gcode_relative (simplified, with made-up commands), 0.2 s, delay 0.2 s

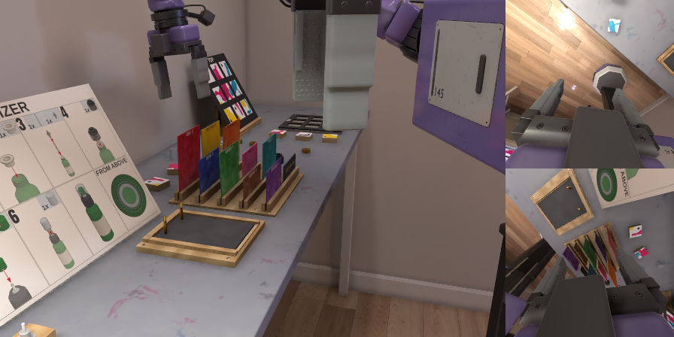R 581 -212 1112, -13 3 -99, 74 -67 -12, 94. L 457 392 1205, 0 0 -100, 0 -100 0, 94. Base. Camera 553 752 1273, -11 -94 -32, -99 11 -1

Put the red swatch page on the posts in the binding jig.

T1 G91 G1 X-0.9 Y-24.8 Z0.6 A-0.8 B-2.1 C3.4 S94.0
